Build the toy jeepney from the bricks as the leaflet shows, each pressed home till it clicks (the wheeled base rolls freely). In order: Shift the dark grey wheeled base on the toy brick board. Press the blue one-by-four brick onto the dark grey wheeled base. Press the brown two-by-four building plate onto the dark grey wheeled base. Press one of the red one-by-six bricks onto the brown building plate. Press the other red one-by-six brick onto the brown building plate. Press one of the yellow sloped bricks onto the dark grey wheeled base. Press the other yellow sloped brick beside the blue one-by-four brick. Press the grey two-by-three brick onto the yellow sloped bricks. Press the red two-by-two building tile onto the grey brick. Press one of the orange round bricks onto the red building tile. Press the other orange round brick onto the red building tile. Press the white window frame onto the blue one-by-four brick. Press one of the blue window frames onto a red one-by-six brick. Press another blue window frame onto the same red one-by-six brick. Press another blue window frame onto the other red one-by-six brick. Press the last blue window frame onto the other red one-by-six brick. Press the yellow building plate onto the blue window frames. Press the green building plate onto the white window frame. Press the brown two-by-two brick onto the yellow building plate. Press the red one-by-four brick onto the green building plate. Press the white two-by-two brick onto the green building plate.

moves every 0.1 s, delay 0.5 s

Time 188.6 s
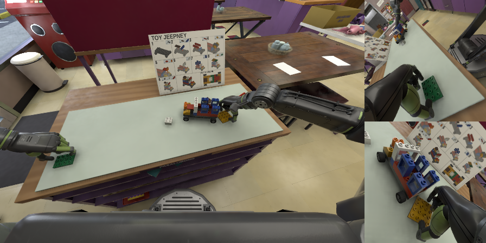C552 R555614353500600500457500590034t515513610i515581611m506544574r490540566l479539560e625558284 L388613298500600500404500473034t515487610i515419611m506456574r490459566l479461559e371552223 E500552

R501503499
hold
Ri500501501
Rt501505497i501495497
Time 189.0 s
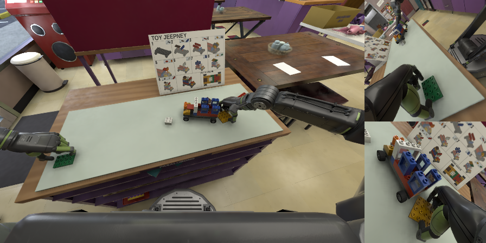C552 R555615354499600500457500590034t515513610i515580611m506544574r490540566l479539560e625559284 L388613298500600501404500473034t515487610i515419611m506456574r490459566l479461559e371553223 E500552

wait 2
Rt499500500i500500501
Rt500503500i500497500m500500498r500500499l500500499
Rt500505500i501495500m500500497r500500497l500500497
Rm500500497l501500497
Ri500495499m500500497r500500497
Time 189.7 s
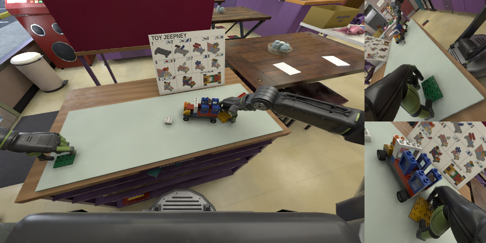C552 R555616353499600500457500590031t516516608i516578609m506544574r490540566l479539560e625559284 L388613298500600500404500473034t515487610i515419611m506456574r490459566l479461559e371553223 E500552

Rt500505499m500500497r500500497l501501497
Rm500500497
Rm500500497r500500497
R501499500m500500497r500500497l500500498
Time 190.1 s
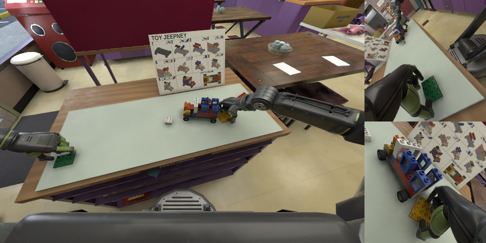C552 R555616353499600500457500590030t516516608i516578609m506544572r490540564l479539558e625559284 L388613298500600501404500473034t515487610i515419611m506456574r490459566l479461559e371552223 E500552

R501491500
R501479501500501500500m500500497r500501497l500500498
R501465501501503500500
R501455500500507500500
